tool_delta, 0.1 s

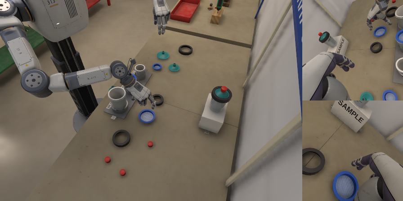R -44 742 584, -1 100 0, 92 1 -40, 96, tips 15 -11 123, 24 104 125, 6 104 126, -10 40 66, -21 39 60. L 37 540 946, 0 100 0, -28 0 96, 88, tips 15 5 124, 24 -98 126, 6 -98 125, -10 -40 66, -22 -39 59. Base. Camera 1731, 0 78 63, 100 1 0

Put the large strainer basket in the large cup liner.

R479524519499500500500t500500500i500500500m500500500r500500500l500500500 L500500500500500500499t500500500i500501500m500500500r500500500l500499500 B500500500
